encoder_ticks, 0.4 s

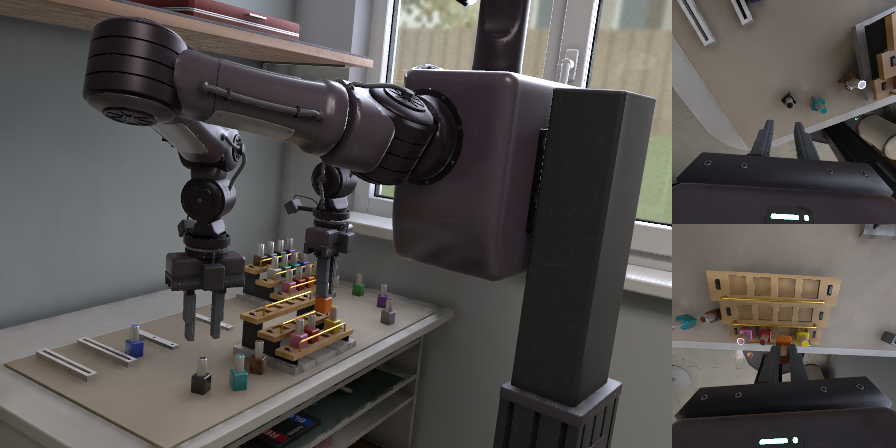R joints 107 14 -112 115 -67 8 -6, 359 -12 136, 0 0 -100, 27 -96 0, 13. L joints 118 69 -131 130 -72 -2 -53, 346 279 117, -1 0 -100, -35 -94 0, 29. Torso joints 744. Base. Camera -401 857 470, 64 -75 -18, -74 -66 9
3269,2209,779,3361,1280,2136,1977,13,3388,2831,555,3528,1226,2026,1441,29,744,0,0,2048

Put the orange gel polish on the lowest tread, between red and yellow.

3233,2200,751,3348,1301,2095,1970,9,3388,2831,555,3529,1226,2026,1442,29,744,0,0,2048
